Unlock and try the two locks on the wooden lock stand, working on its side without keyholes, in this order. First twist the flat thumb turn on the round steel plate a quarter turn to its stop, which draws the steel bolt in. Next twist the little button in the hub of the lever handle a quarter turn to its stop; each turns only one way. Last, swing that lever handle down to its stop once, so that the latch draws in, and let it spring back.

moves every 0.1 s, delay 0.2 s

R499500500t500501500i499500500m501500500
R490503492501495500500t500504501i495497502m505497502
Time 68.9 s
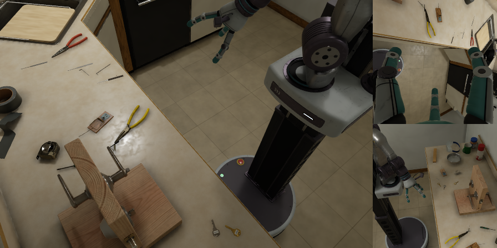C554 R517617410443581513479470593119t500431623i559534623m441534623e594537393

R477506479502488500500t500517504i477487505m523487505
R468510469503484502500t500504500i497498500m503498500
R466512464503482505500t500502498i501500497m499500497
R468514461503482508500t500501499i506503498m494503498
R470515459503483510500t500510501i486492501m514492501
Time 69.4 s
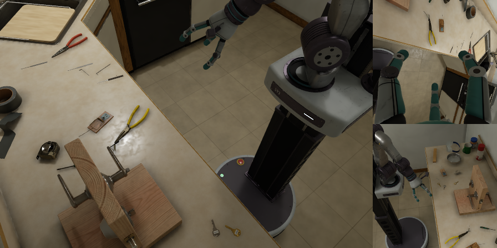C554 R508620402440580506464467587100t500441625i548528626m452528626e586537394

R473517459502484511500t500503499i497498499m503499499
R475518459502485511500t500504498i495497498m505497498
R478520458502485511500t500507499i497498498m503498498
R480522458502485512500t500509500i490494500m510494500
R484523459501486513500t500501500i497498500m503498500
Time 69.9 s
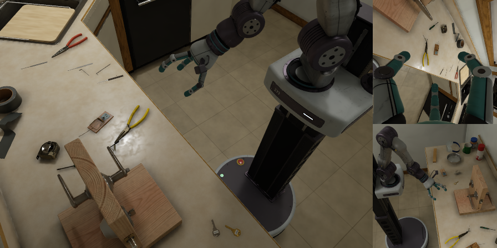C554 R492630380427567489447453570088t500448623i544525624m456525624e562542390

R486524460500487514500t500507500i496498500m504498500
R489524460500488514500t500508499i497498499m503498499
R491525461500488513500t500509499i496498499m504498499
R493526462500488513500t500507500i495497500m508495500
R493526462500489513500t500505500i495497500m505497500
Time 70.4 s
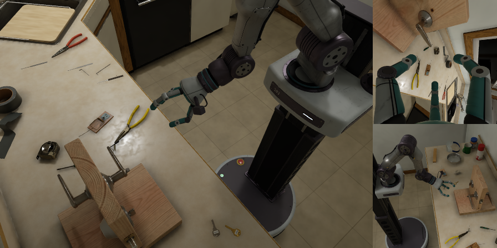C554 R484642360418550473445439557069t500460623i536521623m464521623e540557378

R494526462500489512500i495497500m504497500
R495526463500490512500t500514497i482490495m516491495
R496526465499491512500t500505500i495497500m505497500
R496526465499491511500t500504501i496498501m504498501
R496525466499492511500t500507502i499499502m501499502
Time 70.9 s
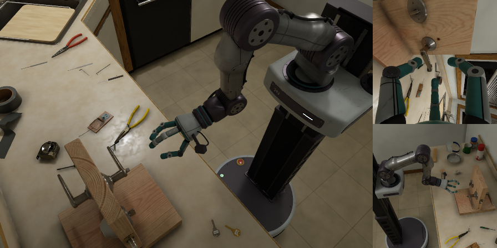C554 R480655340415532458450427547041t500472622i523513621m477513621e529580364

R497524467499492511500t500504501m503498501
R497523469499493511500t500505500i496497500m504497500
R497522471499494511500t500503500i495497500m505497500
R497520473499494510500t500506498i495497498m506497498
R497518474499495510500t500513495i485492493m515491493
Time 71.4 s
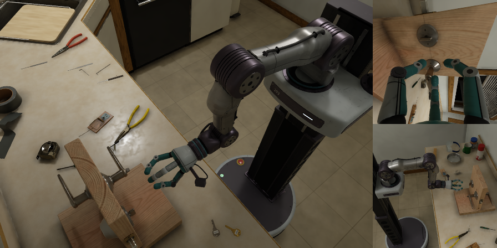C554 R478666325416517448458420542035t500476623i521512623m479512623e527598356

R496515478499496510500t500505498i494497498m506497498
R496513482499497510500t500496502i503501502m497502502
R498508489499498507500t500493503
R500503495
hold
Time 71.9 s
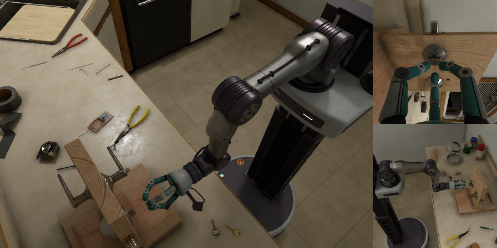C554 R475674312419501442470414540021t500482622i515509622m485508622e529616351

R500499501
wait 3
R500499502
hold
R500499503
hold
R500499502
R498499500
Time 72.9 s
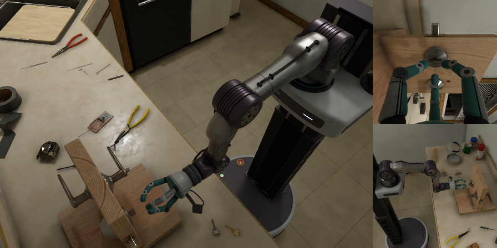C554 R475675312419500442471413540028t500479623i518510623m482510623e530618351

R491499496
R485499493
R483499492
R486499493500500500500
R490499495
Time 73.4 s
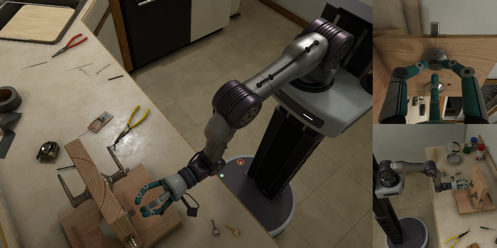C554 R471674309419500442471413541028t500479623i518510623m482510623e530619351

R493499497
R497499499
hold
R500499501t500501500i499500500m501499500
Rt500505500i496498500m504498500
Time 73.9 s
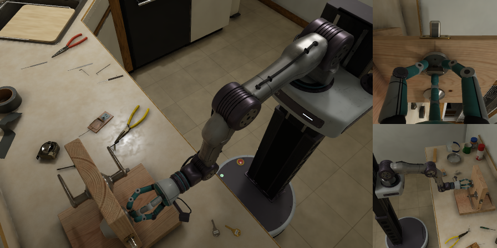C554 R467674307418500442471413541028t500479623i518510623m482510623e530621351

hold
Rt500505500i496498500m504497500
Rt500505500i496498500m504497500
Rt500505500i496498500m504497500
Rt500505500i496498500m505497500
Rt500505500i496497500m503498500
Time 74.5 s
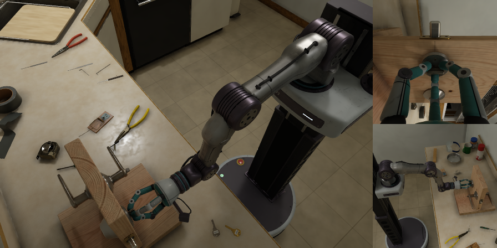C554 R467674307418500442471413541016t500486623i513508623m487507623e530621351

Rt500505500i496497500m500500499
Rt500500499i496497500
Rt500499499i495497499m500500499
Ri495497500
Ri495497500
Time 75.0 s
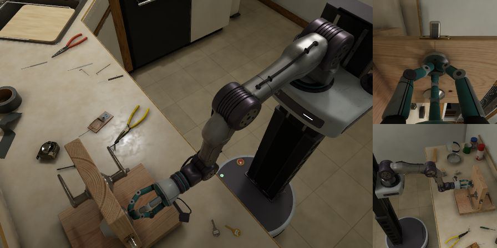C554 R467674306418500442471413540008t500490623i507504624m488507623e530621351

Rt500506498i492496495m508495496
Rt500511494i486492489m515491491
Rt500516491i480489482m521488485
Rt500510494i484491487m518490488
Rt500511493i483490486m519489487
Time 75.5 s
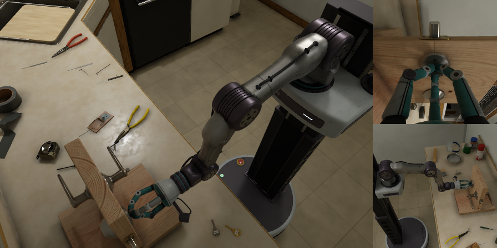C554 R466674306418500442471413540003t500494621i504503623m489506623e530621351

Rt500512493i482490486m520489487
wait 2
R501499503487500491500
R500498503475500482500m520489486
R500498503467500475500
R500498504463501473500
R500498504460501472500
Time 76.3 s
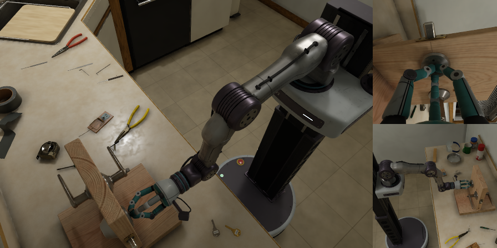C554 R466674306418500442461425554002t500495621i504502622m489506622e530621351

R500498504460501471500
R500498504461501471500
R499499505461501472500
R499499505464501475500
R500499504469501478500i483490486
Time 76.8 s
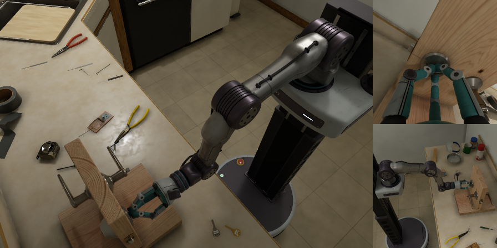C554 R466673307418501442443509581002t500495621i504502622m489506622e529620351

R500500504476501483500
R500500504483500488500t500509495i487492490m516491490
R500500503491500494500t500503498i495497497m506497497
Rt500499500i501500500m499500500
Rt500497500i503502500m498501500
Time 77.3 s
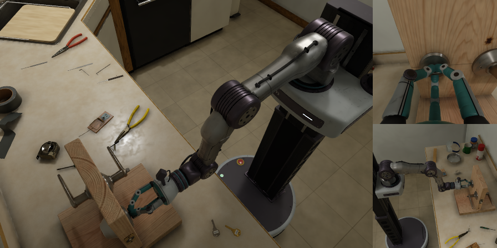C554 R466673307418500443454559566002t500495621i504503622m489507623e529620352

R500500503500500499500t500495500i504502500m496502500
Rt500492501i510506500m494504500
R500500502t500492502i511507500m495503500
Rt500494501i511506500m499500500
Rt500496501i505503500m502499500
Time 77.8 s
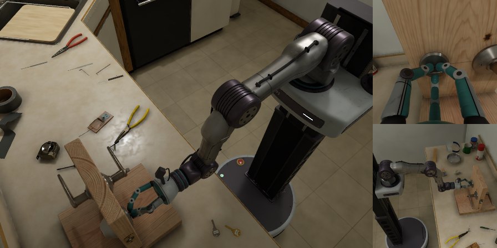C554 R466673308418500443455560566016t500488622i511506623m483510623e529620352

Ri500500501
hold
Ri498499500
Ri498499500
R501499502501500501500
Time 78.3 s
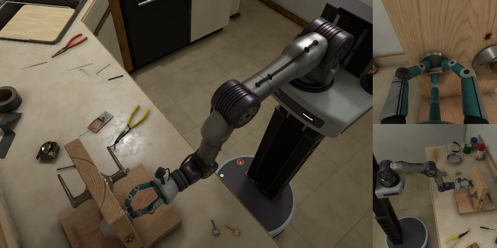C554 R466673308418500443455560566023t500483623i517510623m484509623e529620352

R507499507505500504500
R512499512510500507500
R512499516513501509500
R509500517513501510500
R505501519514502510500
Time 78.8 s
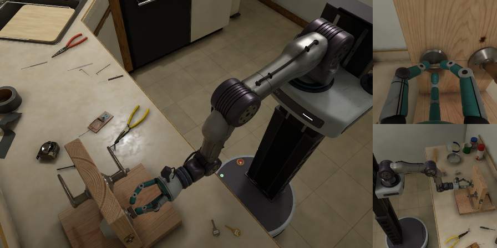C554 R469673311418501443451548573022t500483623i515509623m484509623e529618352

R502502521515503510500
R500501522515503511500
R499501523515504511500
R498501523516504510500
R497502523516504510500
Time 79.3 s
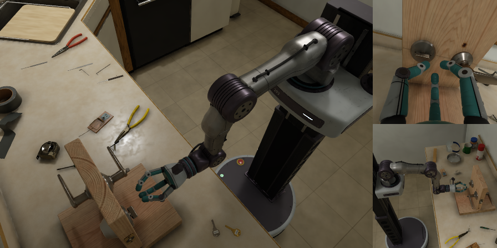C554 R471674321415500448449517584022t500483623i515509623m484509623e527618355

R496502523516504510500
R495502523516504509500
R494501522516504509500
R494501521516504508500
R495501519516504508500
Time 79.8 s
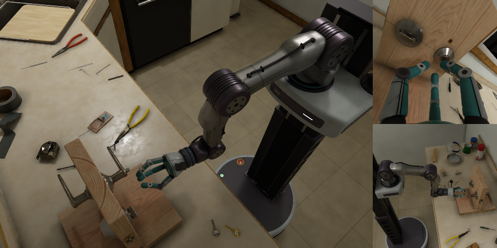C554 R469675333411500455455482588022t500483623i515509623m484509623e524619360

R495501517516503508500
R495500515515503508500
R496500512514502507500
R498500507509501504500
hold
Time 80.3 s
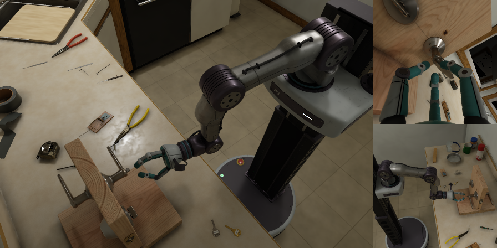C554 R466676340408500460465453581022t500483623i515509623m484509623e522619364

R500499502
hold
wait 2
R494500499500500500500
R488501497
R487501497
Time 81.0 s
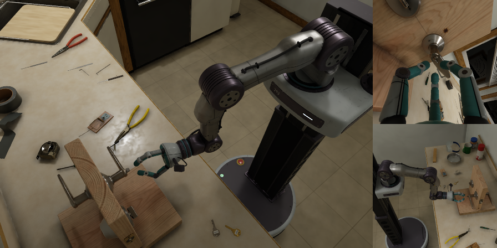C554 R466676341408500461466450580022t500483623i515509623m484509623e522619365

R489501497
R492500498
R495499499
R497499500
hold
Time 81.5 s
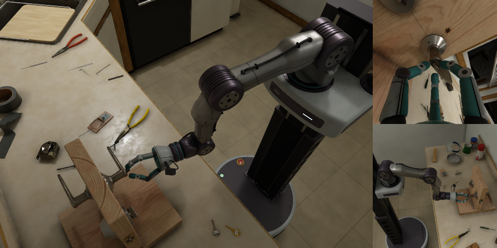C554 R460676339408500461466450580022t500483623i515509623m484509623e522621365

hold
Rt500505500i495497500m504498500
R501499501
Rt500505500i499500499m504498500
Rt500505500m504498500
Rt500505500i500500499m504498500
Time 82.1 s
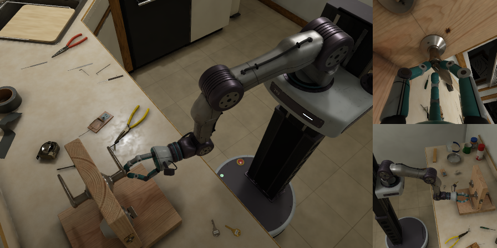C554 R459676338408500461466450580017t500487623i514508625m487507623e522620365

Rt500505500m504498500
Rt500500499m504498500
Rt500499499m504497500
Rm504497500
Rm505497500
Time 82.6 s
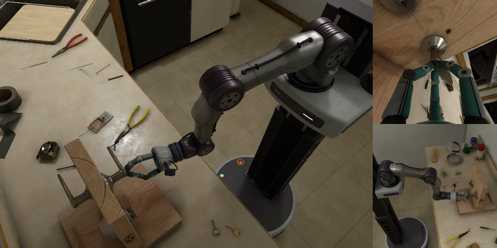C554 R459676338408500461466450579011t500490623i515508623m492504623e522620365

Rt500504498i495497498m504498497
Rt500508496i490494495m508495493
Rt500512494i485492492m513493490
Rt500512494i488493493m512493491
Rt500510495i490494494m508495494
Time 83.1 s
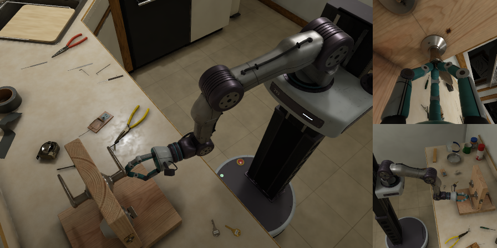C554 R459677338408500461466450579003t500490622i510506622m498501621e522621365

Rt500509496i492495495m506497496
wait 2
R500499502485500494500
R500498502470500487500
R500498501461500483500t500510495i491494495
R500499501457500481500t500507496i492496495m508496494
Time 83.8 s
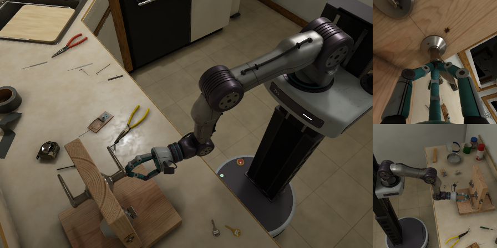C554 R459677338408500461463463585002t500491623i510506622m498501621e522621365

R501498501455500480500t500508495i490494494m509495493
R501498501454500480500t500509495i489494493m511494492
R500498502454500480500t500510494i487493492m513493491
R500498502455501480500
R500498502459500482500
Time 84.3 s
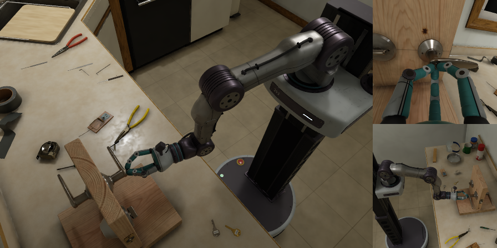C554 R460676337408500460466553578001t500493621i510506621m497501621e522620364

R500498503464501484500
R499498503472501488500t500507496i490494494m510494493
R499499503481501492500t500505497i492495495m508495494
R499499503490500496500t500501499i495497497m503498497
Rt500494501i501501500m494503501
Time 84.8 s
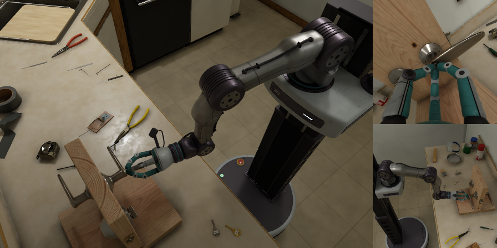C554 R460675337408500460484592537001t500493621i510506621m497502621e522619364

Rt500490502i505503502m488507503
R499500503500500500500t500490502i506503502m488507503
R500500502m490506502
Ri502501500m491505502
hold
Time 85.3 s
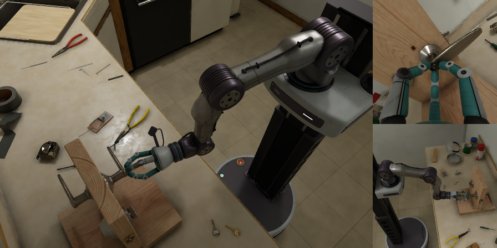C554 R460675338408500460486594531019t500483623i515509623m488507622e522619364

Rm499501500
Rm501499500
hold
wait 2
R507498504502500495500
R511495509505501490500
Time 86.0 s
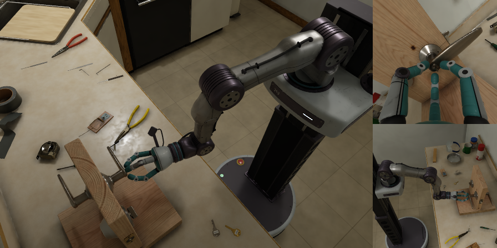C554 R460675338408500460486594531023t500482623i515509623m484509623e522619364

R500486520508503488500
R485479529510506488500
R476476528510506488500
R473477520510504487500
R472483512510503485500
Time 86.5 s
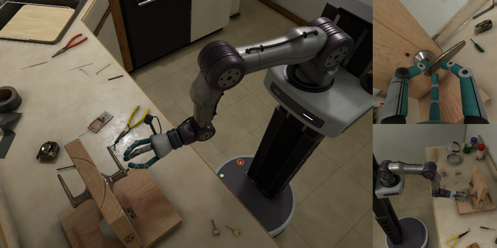C554 R458670346408521467505590543023t500482623i515509623m484509623e520605367

R472490507509501485500
R477498502509500486500
R484505501508499487500
R491512502505500491500
R495516503502500495500
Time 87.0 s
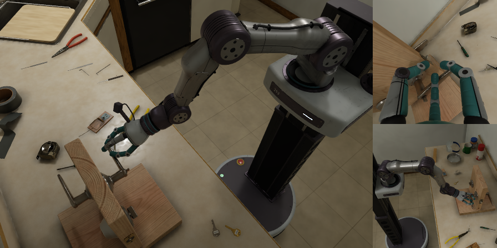C554 R444666350417550475529577557023t500482623i515509623m484509623e521590373

R497519504
R497523504500501500500
R498527503m495503502
R498528501m493504503
R498527499500500500500m490506504
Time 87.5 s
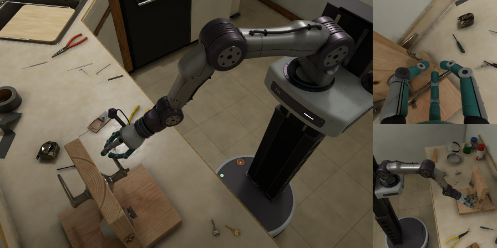C554 R443674351419554476532574558018t500482623i515509623m491505621e520595373

R498524497m488507505
R497521497m485508506
R497516497m483510506
R496511498500500501500m481511507
Rm480512507
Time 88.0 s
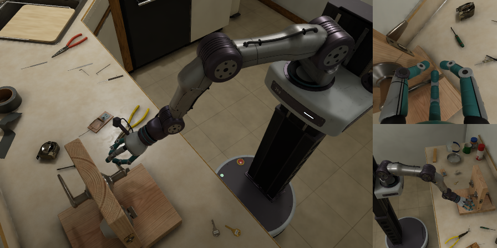C554 R444684351419554476532574559016t500482623i515509623m493504619e519606372

Rm478512507
Rm477513507
R496504499m476514507
R492499504500502500500m475514506
R488492509500503500500m474515506
R488481510500503501500m477513504
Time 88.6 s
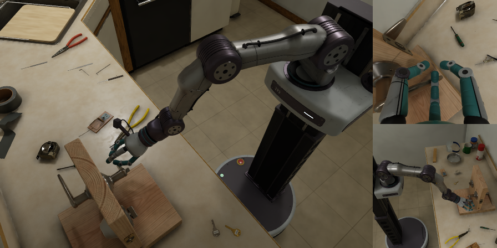C554 R444684351419554476532574559018t500482623i515509623m491505621e519606372

R490473509499503501500
R494467505499502501500m485508502
R499465500t500494500i506503500m482510500
R507466499t500493500i507504500
R514467502500500500500m487507499
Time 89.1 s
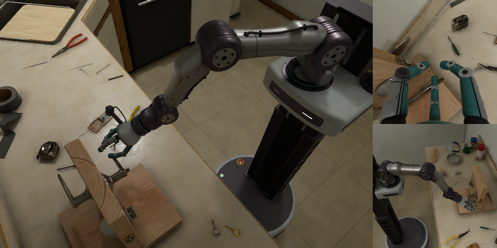C554 R439671356419554479534574558030t500482623i515509623m475514626e520593375

R523470507500500499500t500486500i513508500m481511495
R530471511500500498500t500492500i507504500m500500498
R537476512500500497500t500483500i515508500m499501498
R540480512501500497500t500491500i508505500m506497500
R539485511501500497500t500482500i516509500m494504500
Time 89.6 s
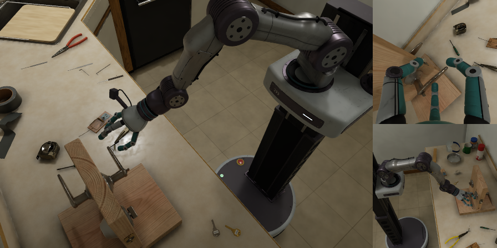C554 R448656357419555479535573558062t500468623i527516623m458524623e525578377

R536489511t500491500i506503500m499500500
R528494508500500498500t500486500i513508500m489506500
R520497506500500498500t500480500i519511500m482510500
R511498503
R504499502t500489499i510506499
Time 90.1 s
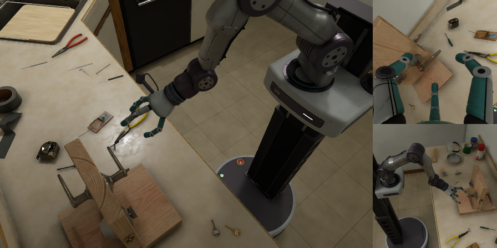C554 R466649362422559480538571559086t500449624i542524624m457525623e534564379

Rt500497499
hold
hold
hold
hold
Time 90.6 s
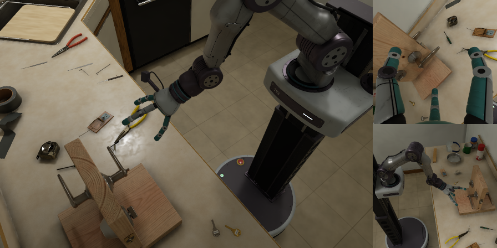C554 R469649363422560480539571559119t500431623i559534623m440534623e535563379

hold
hold
hold
hold
hold
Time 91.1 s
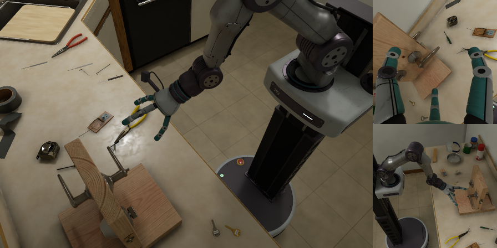C554 R469649363422560480539571559119t500431623i559534623m440534623e535563379

hold
hold
hold
hold
hold
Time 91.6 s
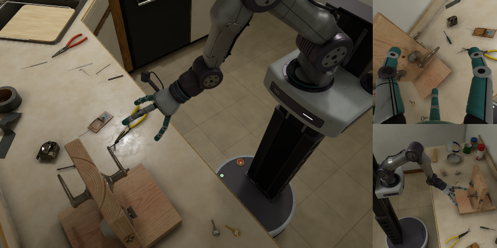C554 R469649363422560480539571559119t500431623i559534623m440534623e535563379

done
